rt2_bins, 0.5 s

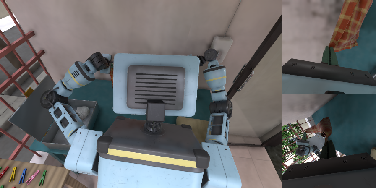R 628 -121 1014, -7 80 -59, -9 -60 -80, 2. L 615 307 1015, 75 -1 -66, -66 0 -75, 2. Base. Camera -108 17 1569, 67 8 -74, 14 -99 2

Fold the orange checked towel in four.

0 176 128 116 119 77 130 255 181 132 116 129 136 128 255 128 128 128
